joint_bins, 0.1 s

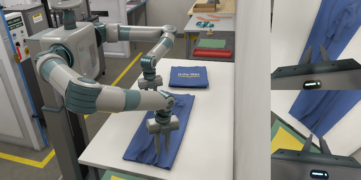R joints 99 42 -120 103 -86 66 -64, 585 -263 922, -4 1 -100, 86 52 -3, 30. L joints 84 28 -100 127 -105 83 42, 445 76 930, 4 0 -100, 86 52 3, 32. Torso joints 772. Base. Camera 795 -1055 1687, -32 81 -49, 94 33 -7

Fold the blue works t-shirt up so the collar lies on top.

127 126 129 125 129 130 112 68 125 116 131 123 127 132 149 64 128 128 128 128
